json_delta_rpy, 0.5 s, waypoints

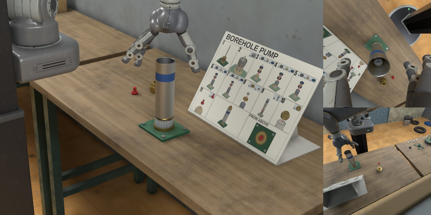R 395 -184 232, -2 2 -100, -70 72 3, 152, tips 0 -88 178, 30 121 160, 0 88 179, -30 120 160. Base. Camera -523 -1358 806, 55 71 -44, 80 -60 2

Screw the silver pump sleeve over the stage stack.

{"arm": {"position": {"x": -0.1, "y": 0.1, "z": -0.1}, "rotation": {"roll": -0.8, "pitch": -0.8, "yaw": 1.5}, "grip": 0.88, "thumb": {"thumb_x": 0.0, "thumb_y": 8.9, "thumb_z": -2.1}, "index": {"index_x": 0.0, "index_y": 4.2, "index_z": -2.9}, "middle": {"middle_x": 0.0, "middle_y": -12.0, "middle_z": -0.8}, "ring": {"ring_x": 0.0, "ring_y": 4.2, "ring_z": -2.9}}, "base": {"forward": -0.2, "left": 0.0, "turn_left": 0.0}}
